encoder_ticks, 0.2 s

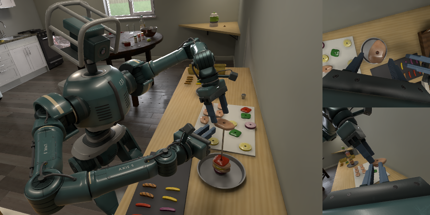R joints 84 34 -89 91 -5 24 -91, 528 60 283, 16 99 -3, 99 -16 -1, 14. L joints 118 39 -100 98 -84 82 51, 523 157 286, 35 -4 -94, -13 -99 0, 70. Torso joints 377. Base. Camera 764 -464 704, -56 67 -50, 80 60 -9
3000,2436,1038,3087,1990,2316,1016,14,3387,2491,913,3158,1096,2981,2624,70,377,0,0,2048

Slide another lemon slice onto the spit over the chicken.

3000,2432,1038,3085,1990,2314,1017,14,3407,2556,903,3286,1064,2989,2748,70,377,0,0,2048
